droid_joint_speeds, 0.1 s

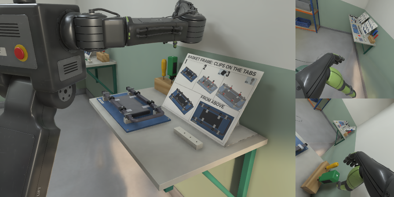R joints 90 53 -77 75 102 -55 -42, 634 -285 304, 34 -3 -94, 55 82 17, 66, tips 15 6 124, 21 87 126, 4 87 126, -13 88 122, -27 87 110. L joints -37 61 82 126 80 -91 89, 333 481 368, 57 -50 -65, -45 -85 27, 96, tips 15 12 123, 21 -106 124, 4 -106 125, -13 -107 122, -28 -104 102. Torso joints 471. Base. Camera -515 -598 467, 87 33 -37, 36 -93 0

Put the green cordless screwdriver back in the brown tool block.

done
